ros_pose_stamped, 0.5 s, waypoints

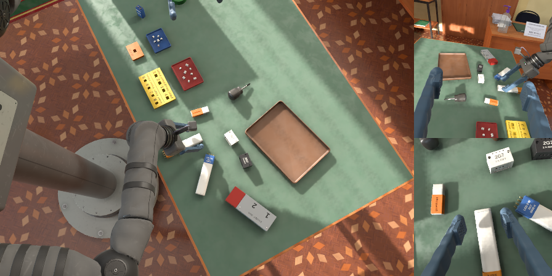R 484 134 48, 42 27 -87, 53 -85 0, 56. L 467 441 301, 48 -82 -31, -86 -51 1, 124. Camera 566 -124 1055, -4 25 -97, 99 11 -1
right_pose: {position: {x: 0.4842, y: 0.1338, z: 0.0485}, orientation: {x: -0.929, y: -0.264, z: -0.249, w: 0.073}}
right_gripper: {position: 0.0562}
left_pose: {position: {x: 0.4672, y: 0.4414, z: 0.3012}, orientation: {x: 0.703, y: -0.399, z: 0.508, w: 0.297}}
left_gripper: {position: 0.1240}

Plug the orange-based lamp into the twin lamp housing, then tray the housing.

right_pose: {position: {x: 0.4896, y: 0.1378, z: 0.0206}, orientation: {x: -0.929, y: -0.265, z: -0.249, w: 0.074}}
left_pose: {position: {x: 0.4672, y: 0.4413, z: 0.3013}, orientation: {x: 0.703, y: -0.399, z: 0.508, w: 0.297}}
